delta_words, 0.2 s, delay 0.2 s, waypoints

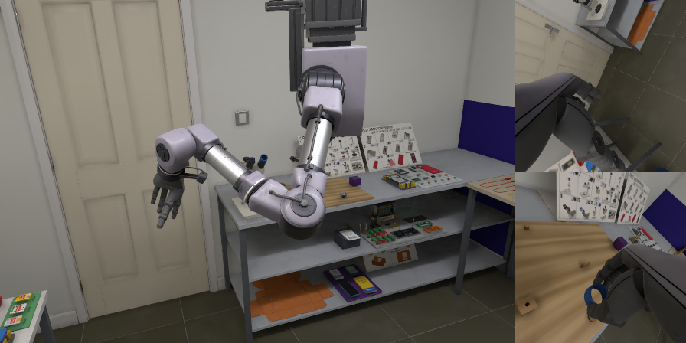R 264 731 1886, -1 100 5, 67 -3 74, 29, tips 14 24 124, 22 67 125, 5 68 125, -12 43 56, -28 40 51. L -259 427 888, -36 91 -22, 3 -23 -97, 96, tips 15 12 123, 26 -106 124, 5 -106 125, -16 -106 122, -40 -102 103. Base. Camera 1639, -2 33 94, 100 5 0

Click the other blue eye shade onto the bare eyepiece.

R left 70 up 70 near 50 tipaway 13 ccw 5 tipleft 4 close 14t506541483i498479493m500480491r500499500l500500500 L down 1 tipaway 0 close 1t500500500i500499500m500500500r500500500l500500500 B500500500
